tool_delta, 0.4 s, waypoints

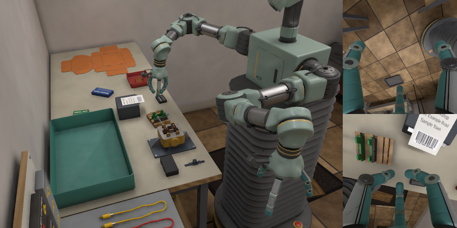R -99 785 1385, -13 99 -2, -10 0 100, 25, tips 0 -20 147, 18 10 146, -18 10 147. L 281 686 613, 0 100 0, -43 0 90, 142, tips 0 82 147, 71 -41 147, -71 -41 147. Base. Camera 903, -2 55 83, 100 4 0

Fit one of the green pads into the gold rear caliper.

R487421499502485460501t500500500i500500500m500500500 L500500500
